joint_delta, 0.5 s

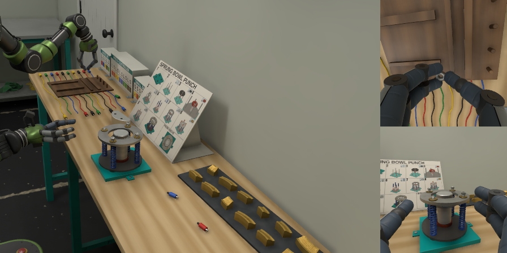R joints -63 -53 126 -116 -44 -160, 331 -175 159, 95 -26 17, -28 -96 9, 86, tips 0 -52 146, 12 51 146, -12 51 147. L joints 35 35 81 22 -90 141, 592 544 117, -11 3 -99, 98 -15 -12, 1, tips 0 9 144, 12 -10 146, -12 -8 146. Torso joints 638. Base. Camera 54 -1386 783, 47 76 -44, 87 -49 9

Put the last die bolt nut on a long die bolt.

R500500500499500501501t500500500i500500500m500500499 L387448679495380562499t500494497i500507497m500505498 B500500500
